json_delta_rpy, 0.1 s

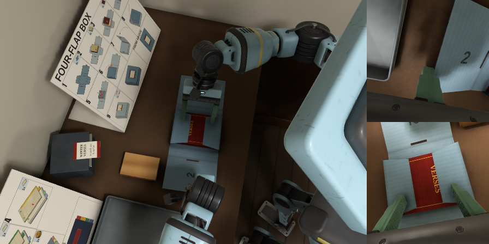R 524 -27 44, -24 47 -85, 89 46 0, 80. L 380 171 30, 6 -12 -99, 45 -88 13, 0. Base. Camera 361 326 943, 20 -32 -93, -82 -58 3

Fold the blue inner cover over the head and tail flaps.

{"left": {"position": {"x": 3.1, "y": -7.5, "z": 15.1}, "rotation": {"roll": -3.8, "pitch": -1.7, "yaw": 0.1}}}
